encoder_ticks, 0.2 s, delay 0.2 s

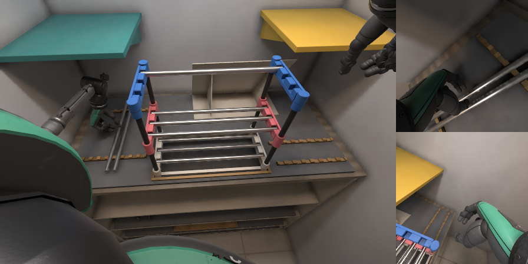R joints 128 27 -108 104 -95 100 -45, 478 -99 454, 24 9 -97, 46 -89 3, 27, tips 15 26 124, 23 67 125, 6 68 125, -10 40 66, -21 39 60. L joints 14 50 0 63 36 -88 100, 391 595 53, 21 -37 -91, 45 -79 42, 23, tips 15 -28 124, 24 -66 125, 6 -66 125, -10 -40 66, -21 -39 60. Torso joints 427. Base. Head 26 49. Camera 73 34 624, 59 29 -75, 44 -90 0
3509,2358,820,3229,969,3191,1536,27,15,26,124,23,67,125,6,68,125,-10,40,66,-21,39,60,2212,2611,2047,2764,2455,1045,3184,23,15,-28,124,24,-66,125,6,-66,125,-10,-40,66,-21,-39,60,427,0,0,2048,2342,2601

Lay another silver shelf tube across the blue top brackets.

3509,2358,820,3229,970,3191,1536,27,15,25,124,23,67,125,6,68,125,-10,40,67,-21,39,60,2225,2591,2036,2728,2447,1076,3175,20,15,-31,123,24,-64,125,6,-65,125,-10,-40,66,-21,-39,60,427,0,0,2048,2342,2601
